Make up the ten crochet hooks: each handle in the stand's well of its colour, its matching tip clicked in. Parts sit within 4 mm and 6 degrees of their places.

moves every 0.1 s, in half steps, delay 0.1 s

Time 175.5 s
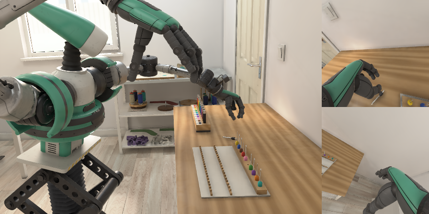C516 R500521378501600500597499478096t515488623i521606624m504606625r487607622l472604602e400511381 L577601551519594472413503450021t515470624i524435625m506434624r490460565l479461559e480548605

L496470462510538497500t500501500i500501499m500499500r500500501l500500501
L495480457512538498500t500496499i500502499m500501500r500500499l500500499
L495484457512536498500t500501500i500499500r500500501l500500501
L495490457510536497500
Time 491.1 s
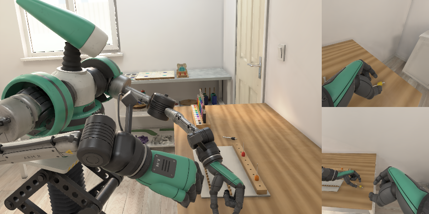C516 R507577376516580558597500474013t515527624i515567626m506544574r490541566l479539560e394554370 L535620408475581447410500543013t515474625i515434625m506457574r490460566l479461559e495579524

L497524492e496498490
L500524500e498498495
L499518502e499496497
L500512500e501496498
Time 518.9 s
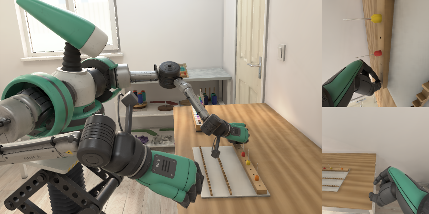C516 R507577376516580558597500474013t515527624i515567626m506544574r490541566l479539560e394554370 L572621525515558580402498519001t516465625i516442626m507456568r490459560l479459555e505553558

hold
hold
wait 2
Lt500498499i500502499
Lt499500500i500501500
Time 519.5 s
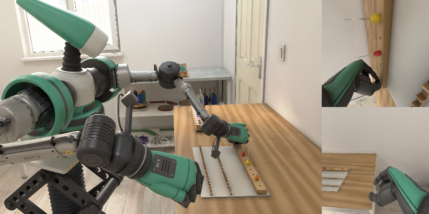C516 R507577376516580558597500474013t515527624i515567626m506544574r490541566l479539560e394554370 L572621525515558580402498519001t516465625i516442626m507456568r490459560l479459555e505553558

Lt500501500i500499500
Lt500502500i500498500
Lt501502500i500497500
Lt500503500
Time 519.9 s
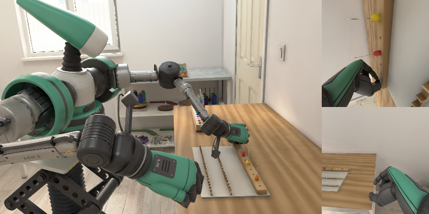C516 R507577376516580558597500474013t515527624i515567626m506544574r490541566l479539560e394554370 L573621525515558580402498519004t516467625i516440626m507456568r490459560l479459555e505553558

Lt499505500i499495500m500500502r500500502l500500502
Lt499503500
Lr500500502
Lm499500502r500500502l500500502
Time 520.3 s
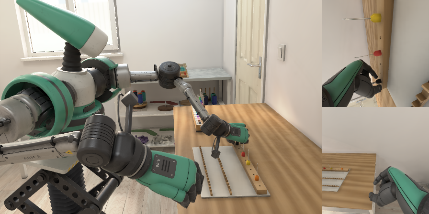C516 R507577376516580558597500474013t515527624i515567626m506544574r490541566l479539560e394554370 L573621525515558580402498519010t516471625i515435626m507456570r490459562l478460557e505553558

Lm499500502r500500502
Lr500500502
Li500501500m500500502r500500502l500501501
hold
L500498496
L497492490m500500501l501501501
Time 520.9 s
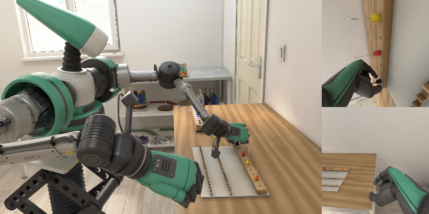C516 R507577376516580558597500474013t515527624i515567626m506544574r490541566l479539560e394554370 L573621525515558580402498519011t516471625i515435626m506456573r490459565l478460559e505553558

L495484481m500501501
L494476472
L493466458
L490452449e501480464
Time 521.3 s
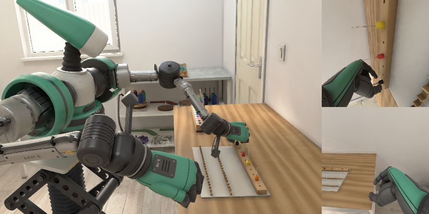C516 R507577376516580558597500474013t515527624i515567626m506544574r490541566l479539560e394554370 L572618521515558580402498519010t516471625i515436626m506457574r490459566l479461560e505553556

L490442449e501474466
L490438455e499470470
L493446465e498480482
L496452477e498482488
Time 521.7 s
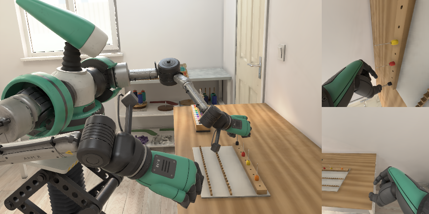C516 R507578376516580558597500474013t515527624i515567626m506544574r490541566l479539560e394554370 L570609512515558580402498519010t516471625i515436626m506457574r490459566l479461560e506548549

L498472488e499488493
hold
hold
hold
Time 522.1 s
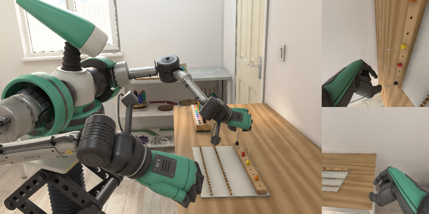C516 R507577376516580558597500474013t515527624i515567626m506544574r490541566l479539560e394554370 L569600507515558580402498519010t516471625i515436626m506457574r490459566l479461560e505545547

Lt499501500i500498500m500500501
Lt499509501i500487502m499499512
Lt499524502i501474502m498485535
Lt500535499i504466499m498463547
Lt500532497i508472497m499442538
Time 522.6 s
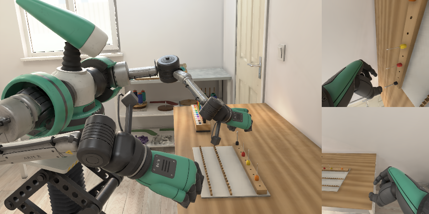C516 R507577376516580558597500474013t515527624i515567626m506544574r490541566l479539560e394554370 L569600507515558580402498519026t515480626i516423628m505456588r490459566l479461560e505545547

Li507483496m502453516
Lm502470502
hold
Li501497499
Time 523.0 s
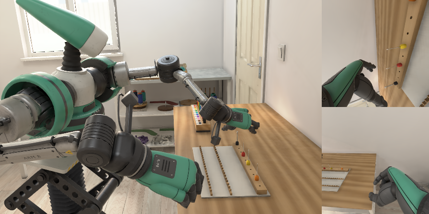C516 R507577376516580558597500474013t515527624i515567626m506544574r490541566l479539560e394554370 L569600507515558580402498519096t515511624i523397625m505401626r490459566l479461560e505545547

hold
hold
hold
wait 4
L499494487492506503500t500492501i500503500m500504500
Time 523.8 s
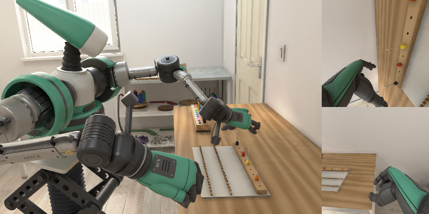C516 R507577376516580558597500474013t515527624i515567626m506544574r490541566l479539560e394554370 L569600507515558580402498519096t515512623i524396625m506394625r490459566l479461560e505545547

L500488472482512508500t500487501i500509500m500510500
L502484468473516513500t500485501i500511500m500513500
L501486470471520514500t500487500m500513500
L502488473471520514500t500487500i500508499m500513500
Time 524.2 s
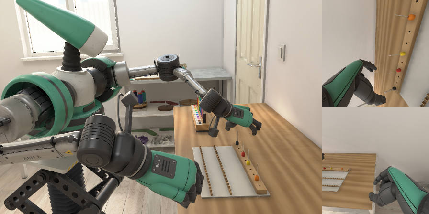C516 R507577376516580558597500474013t515527624i515567626m506544574r490541566l479539560e394554370 L570599503517567572404495527081t515500624i524406626m506403625r490459566l479461560e505544550

L501488475471520514500t500486500i500511500m500512500
L501488475470520516500t500485500i500512500m500512500
L503488477468520515500t500488500i500512500m500512500e497498535
L503490477469520513500t500491500i500512500m500512500
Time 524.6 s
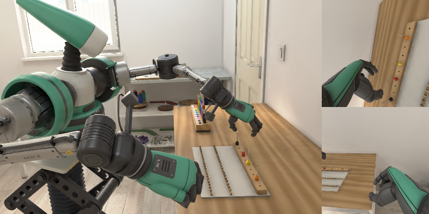C516 R507577376516580558597500474013t515527624i515567626m506544574r490541566l479539560e394554370 L570597495518584550411493544047t515482624i524419625m506420625r490459566l479461560e505544558

L503490477469518513500t500492500i500512500m500512500
L503492477471518514500t500493500i500512500m500510500
L504496478471520514500t501498500i500501500m500501500l500500499
L504504478471520514500i500501500m500501500l500499500
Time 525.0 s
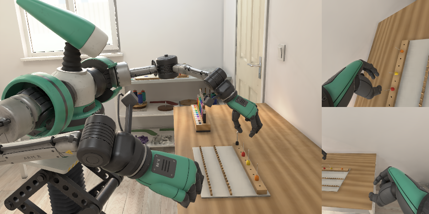C516 R507577376516580558597500474013t515527624i515567626m506544574r490541566l479539560e394554370 L571595489514595528418495558023t515472624i524434625m506434625r490459566l479461560e504545564

L503512477468520515500t501500500i500501500
L503524482470520516500t500495499i500505499m500504499r500500499l500500499
L503532488473518513500t500498500i500502500m500502500r500501500l501500500
L502532494482512508500t500498500i500501500
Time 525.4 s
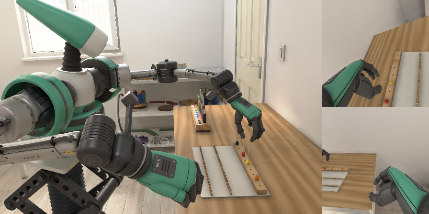C516 R507577376516580558597500474013t515527624i515567626m506544574r490541566l479539560e394554370 L571599484506600506428500570020t516471624i524435625m506435625r490459565l478461559e503551568

L500526500490506504500t500495499i500502500m500502500r500500499l500500499
L500516500t500499500i500501500m501500500r500500501l500500501
L498510499t500496499i500503499m500502499r500500499l500500499
Lt499503500i500499500m500500501r500500501l500500501
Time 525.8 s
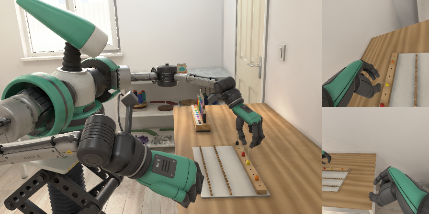C516 R507577376516580558597500474013t515527624i515567626m506544574r490541566l479539560e394554370 L571604484503600499431503572016t516467624i524437625m506436625r490460565l479461559e503556569

Li500499500
L500500500t500503501i500499501m500500501
Lt500501501
hold
hold
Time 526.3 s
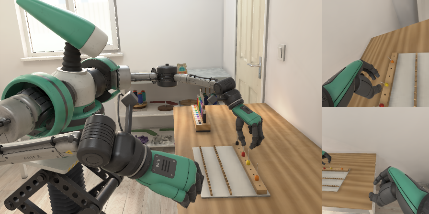C516 R507577376516580558597500474013t515527624i515567626m506544574r490541566l479539560e394554370 L571605483503600499431503572019t515470624i524436626m506436626r490460566l478461560e503556569

hold
L498520499498500499500
L499540497496500499500e497512501
L500558500e498516499
L500558500
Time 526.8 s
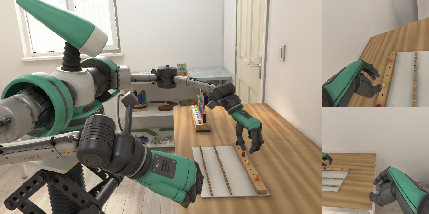C516 R507577376516580558597500474013t515527624i515567626m506544574r490541566l479539560e394554370 L571610483504600497431504572018t515470625i524436626m506436626r490460566l478461560e503558569

L498554499
L500536500
L500522500
L499510502
